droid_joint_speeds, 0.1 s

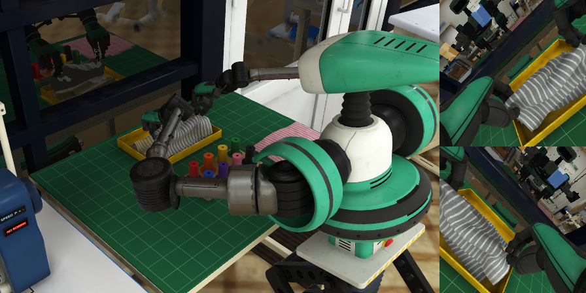R joints 95 35 -89 87 -129 54 -132, 671 -82 901, 18 0 -98, 95 26 17, 0, tips 14 41 123, 23 53 125, 6 53 124, -10 43 56, -22 42 51. L joints 87 39 -81 94 41 -63 57, 652 108 893, 17 0 -98, -98 10 -17, 0, tips 16 -41 123, 24 -57 125, 5 -56 125, -10 -43 56, -22 -41 51. Torso joints 200. Base. Camera -408 889 1764, 58 -58 -57, -68 -73 4

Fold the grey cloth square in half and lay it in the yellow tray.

[0.08, 0.01, 0.04, 0.05, 0.08, 0.10, -0.03, 1.00, 0.000, 0.000, 0.000, 0.000, 0.000, 0.000, 0.000, 0.000, 0.000, 0.000, 0.000, 0.000, 0.000, 0.000, 0.000, 0.02, 0.02, 0.02, 0.03, 0.03, -0.03, -0.01, 1.00, 0.000, 0.000, 0.000, 0.000, 0.000, 0.000, 0.000, 0.000, 0.000, 0.000, 0.000, 0.000, 0.000, 0.000, 0.000, 0.000, 0.000, 0.000, 0.00]
